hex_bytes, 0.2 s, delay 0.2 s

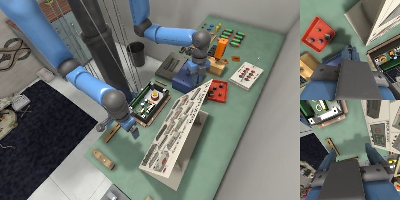R -157 638 274, 0 100 0, 72 0 -69, 94. L 179 641 513, 2 97 -22, -97 -3 -24, 12. Base. Camera 780, -8 83 55, 100 9 0

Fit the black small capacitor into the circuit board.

80080080080080080001084BA448077C57F09A7FFF800800800
